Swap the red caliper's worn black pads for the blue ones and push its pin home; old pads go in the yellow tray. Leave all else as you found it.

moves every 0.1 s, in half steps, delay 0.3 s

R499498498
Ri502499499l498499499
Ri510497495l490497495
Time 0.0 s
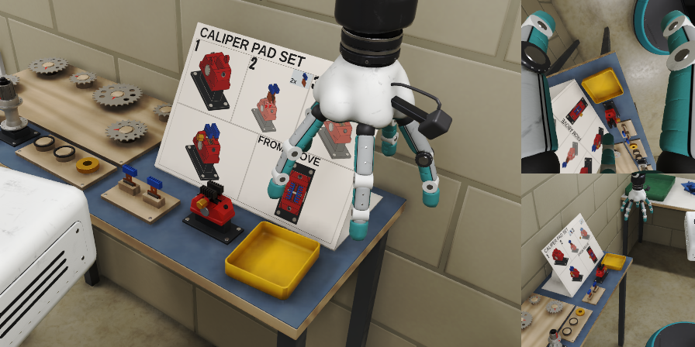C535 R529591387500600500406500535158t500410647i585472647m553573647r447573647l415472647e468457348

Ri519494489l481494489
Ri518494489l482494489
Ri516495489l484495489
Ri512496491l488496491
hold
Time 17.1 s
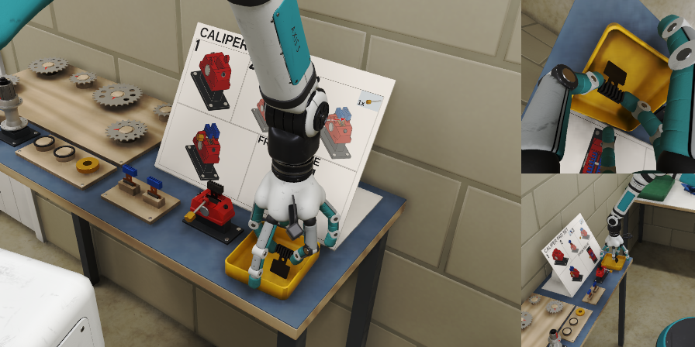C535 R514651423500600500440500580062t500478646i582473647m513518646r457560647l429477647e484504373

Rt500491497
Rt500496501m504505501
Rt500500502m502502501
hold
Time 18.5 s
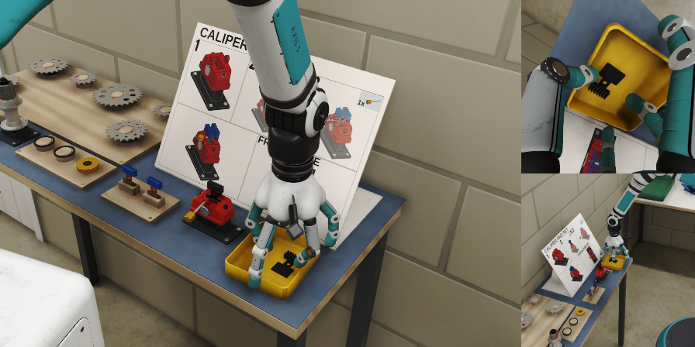C535 R515648423500600500440500580074t500469647i582473647m518525646r457560647l429477647e484503373

R460440538
R441462558
R431482569
R427492570
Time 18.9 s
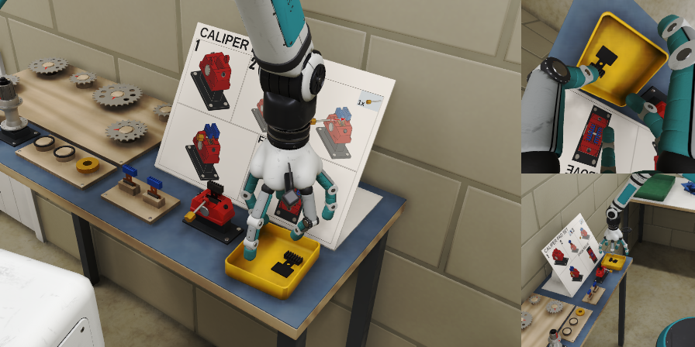C535 R510636427500600500440500580074t500469647i582473647m518525646r457560647l429477647e479494371

R427494570
R430496567
R442510556
R459526540
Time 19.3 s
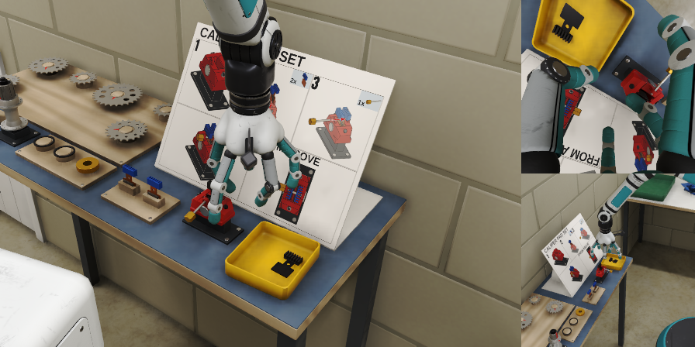C535 R495634443501600500440500580074t500469647i582473647m518525646r457560647l429477647e469497377

R480532519
R494530505
R501518498
hold
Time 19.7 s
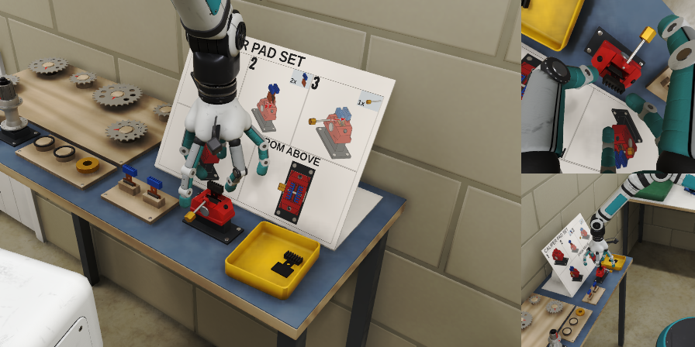C535 R485639452500600500440501580074t500469647i582473647m518525646r457560647l429477647e464504382

hold
R501498496
hold
hold
R503498497
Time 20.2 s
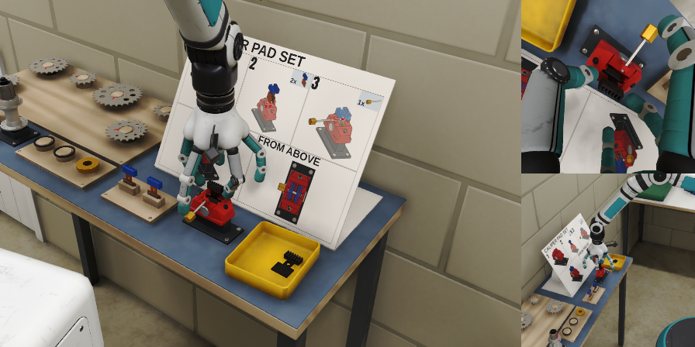C535 R485641452500600500440500580074t500469647i582473647m518525646r457560647l429477647e465506383

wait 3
Rt500509500m496494500
hold
Rt500507500m496494500
hold
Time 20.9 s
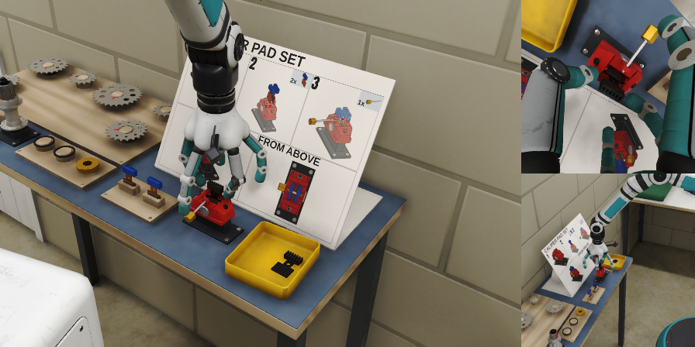C535 R485641452500600500440500580074t500469647i582473647m518525646r457560647l429477647e465506383

hold
Rm498497500
Rm498496499
Rt500502500m497495499
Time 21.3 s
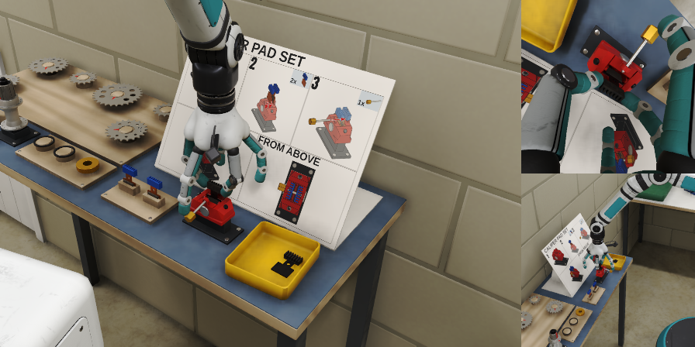C535 R485641452500600500440500580064t500477647i582473647m514519647r457560647l429477647e465506383

Rt500502499m497495498
Rt500503498m498496497
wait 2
R501476496
R504454495
R507436490
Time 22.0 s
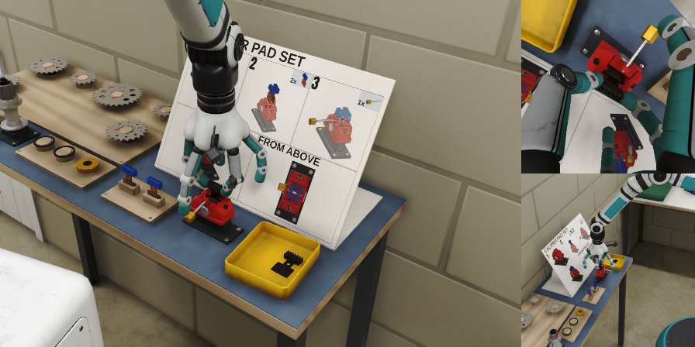C535 R485641452500600500440500580063t500477646i582473647m513518646r457560647l429477647e465506382

R516438475
R532458449
R549486421
R559500407
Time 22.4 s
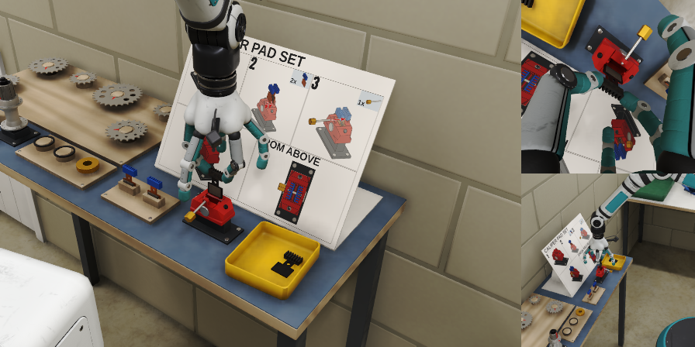C535 R487630450500600501440500580063t500477646i582473647m513518646r457560647l429477647e465497378

R558508409
R548530422
R536554442
R520558466
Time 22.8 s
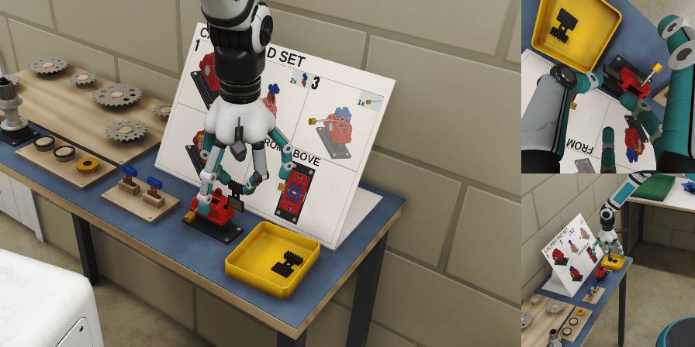C535 R498629432500600501440500580063t500477646i582473647m513518646r457560647l429477647e471489371

R508548486
R501526496
R499508498500500500500
hold
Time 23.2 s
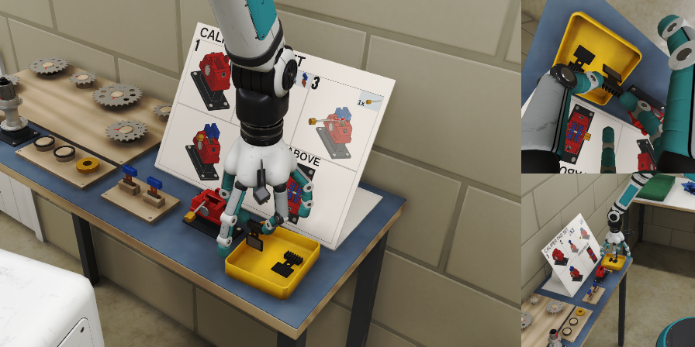C535 R503640424500600500440500580063t500477646i582473647m513518646r457560647l429477647e476494372

hold
hold
hold
hold
R500498500
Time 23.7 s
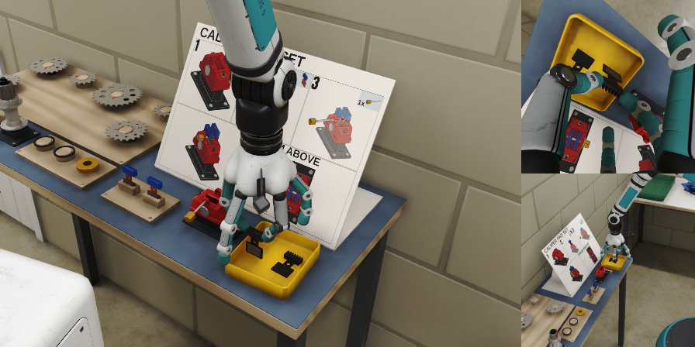C535 R503641425500600500440500580063t500477646i582473647m513518646r457560647l429477647e477495372

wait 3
R499518498
R499538496
R499540496
R502526499
R503512503
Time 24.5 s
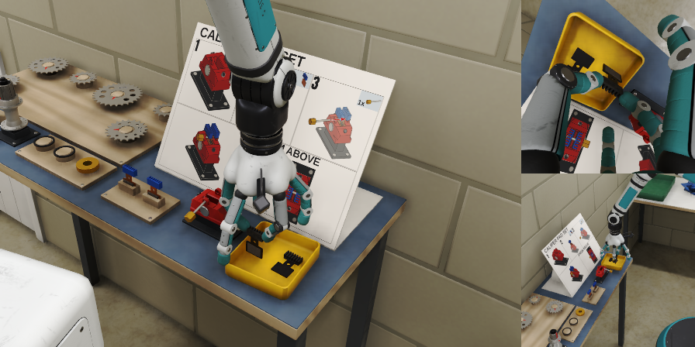C535 R503644425500600500440500580063t500477646i582473647m513518646r457560647l429477647e477498374

R505504506
R507502506
R507502506
R507502506
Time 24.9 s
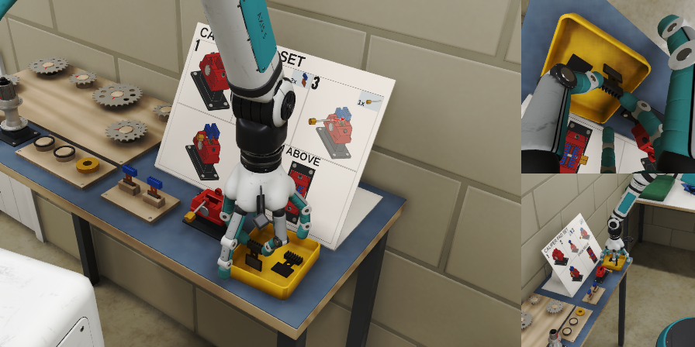C535 R503649425500600500440500580063t500478646i582473647m513518646r457560647l429477647e478501375

R507502506
hold
hold
hold
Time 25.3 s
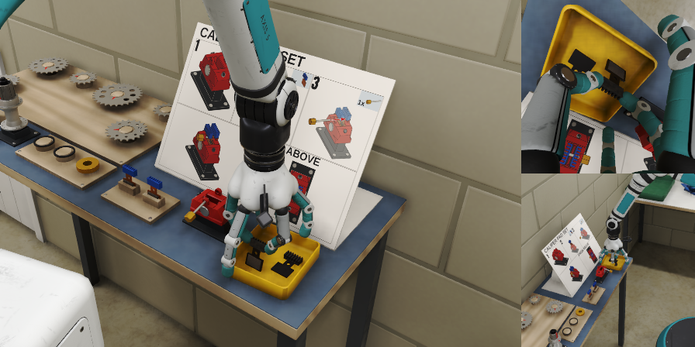C535 R505650427500600500440500580063t500477646i582473647m513518646r457560647l429477647e479503376

Rt500490500m504505499
Rt500489499
Rt500490498m504506499
Rt500496500m504506501
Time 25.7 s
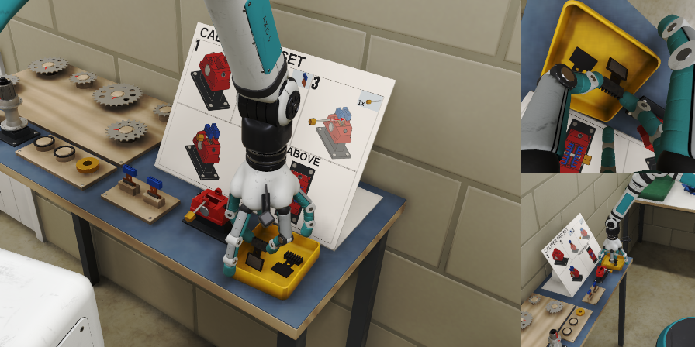C535 R505650427500600500440500580063t500477646i582473647m513518646r457560647l429477647e479503376

Rt500501502m502503502
Rt500503502
hold
hold
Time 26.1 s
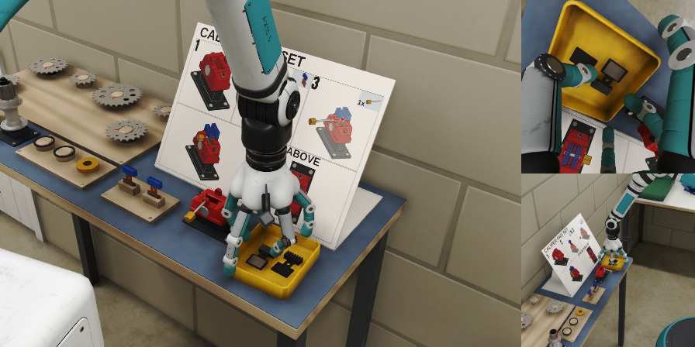C535 R505650427500600500440500580075t500466645i582473647m517525645r457560647l429477647e479503376

hold
R501476498
R500452500
R489432507
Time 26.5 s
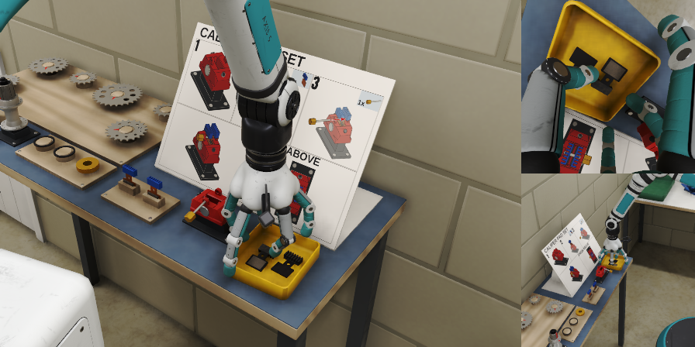C535 R505650427500600500440500580074t500469647i582473647m518525647r457560647l429477647e479503376

R472428517
R449446537
R428474552
R417494561
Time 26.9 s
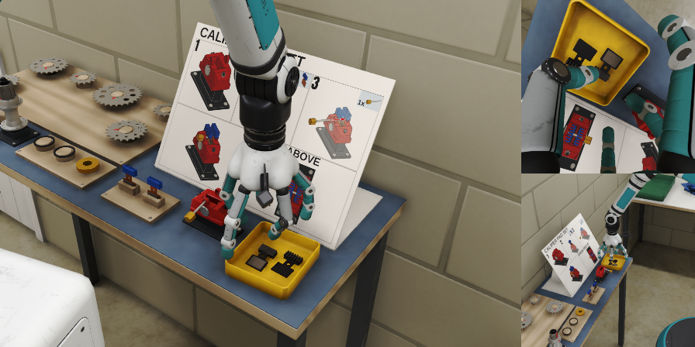C535 R502638429500600500440500580074t500469647i582473647m518525647r457560647l429477647e475494373

R417498563
R417500563
R417500561500498500500
R417500561
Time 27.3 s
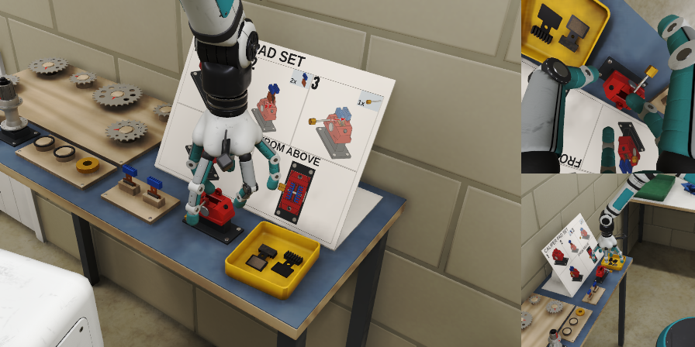C535 R486635442500600500440500580074t500469647i582473647m518525647r457560647l429477647e465496378

R417500561
R420506560
R428514554
R452526534
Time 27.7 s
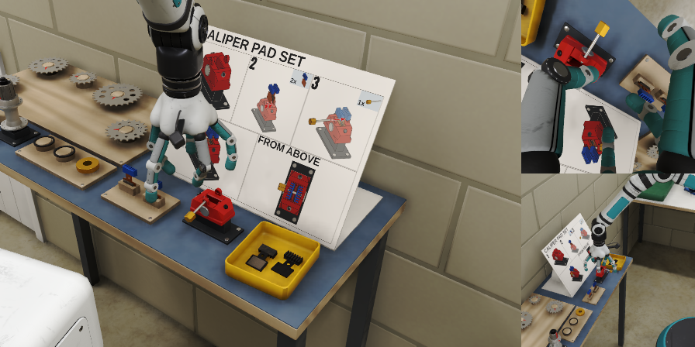C535 R468635456501600499440501580074t500469647i582473647m518525647r457560647l429477647e455502383

R479532515
R496522501
R501506498
hold
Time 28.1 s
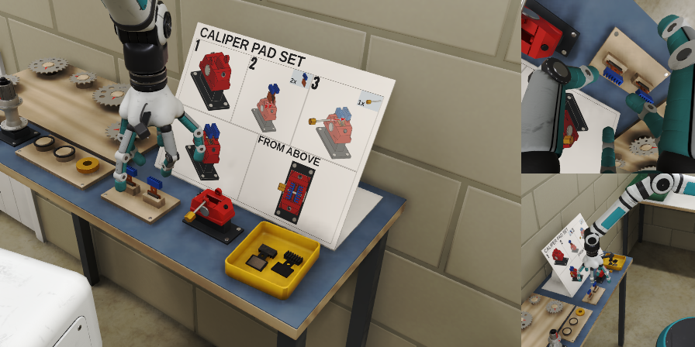C535 R457641465501600499440501580074t500469647i582473647m518525647r457560647l429477647e449511387

hold
R502512501
R501526502502502501500
R502532501
R501528498
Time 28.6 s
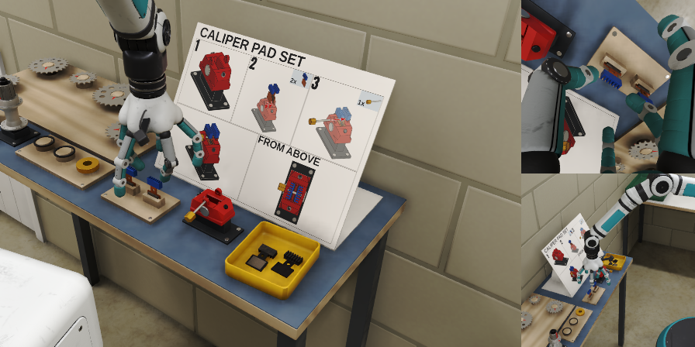C535 R457642465500600500440501580074t500469647i582473647m518525647r457560647l429477647e449513388

R501514496
R501504496
Rm500499500
hold
